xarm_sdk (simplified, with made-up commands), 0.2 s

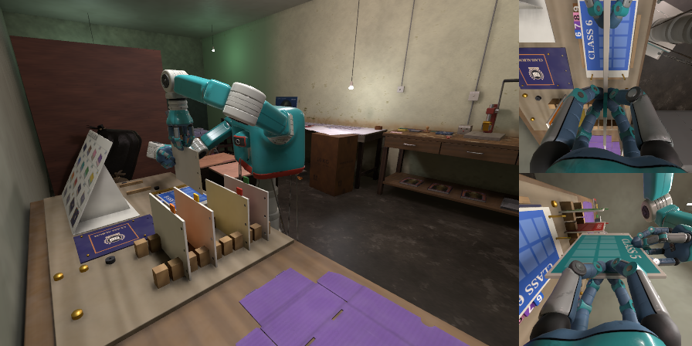R 442 171 174, -35 94 -3, 68 27 68, 4, tips 0 -8 122, 8 0 123, 0 9 122, -9 0 123. L 413 260 241, 0 0 -100, -41 -91 0, 4, tips 0 9 121, 8 0 122, 0 -9 122, -9 0 122. Base. Camera 452 1148 410, -32 -90 -30, -94 34 -1
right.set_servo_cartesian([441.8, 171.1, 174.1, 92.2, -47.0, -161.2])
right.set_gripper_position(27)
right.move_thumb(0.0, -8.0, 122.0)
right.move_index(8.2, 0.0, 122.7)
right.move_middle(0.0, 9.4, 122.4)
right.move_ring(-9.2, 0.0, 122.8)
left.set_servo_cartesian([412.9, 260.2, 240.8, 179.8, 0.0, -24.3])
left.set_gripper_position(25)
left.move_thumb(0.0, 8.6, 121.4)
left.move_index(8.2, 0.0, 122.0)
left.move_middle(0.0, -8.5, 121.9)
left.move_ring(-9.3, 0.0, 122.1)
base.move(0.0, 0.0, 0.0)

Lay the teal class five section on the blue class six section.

right.set_servo_cartesian([441.7, 170.5, 173.9, 92.2, -47.0, -161.1])
right.set_gripper_position(0)
right.move_thumb(0.0, 15.1, 105.0)
right.move_index(-24.7, 0.0, 93.7)
right.move_middle(0.0, -21.8, 94.1)
right.move_ring(24.9, 0.0, 92.7)
left.set_servo_cartesian([413.0, 260.5, 241.3, 179.9, -0.1, -24.2])
left.set_gripper_position(0)
left.move_thumb(0.0, 3.6, 118.4)
left.move_index(-1.8, 0.0, 117.0)
left.move_middle(0.0, 1.5, 116.9)
left.move_ring(0.7, 0.0, 116.1)
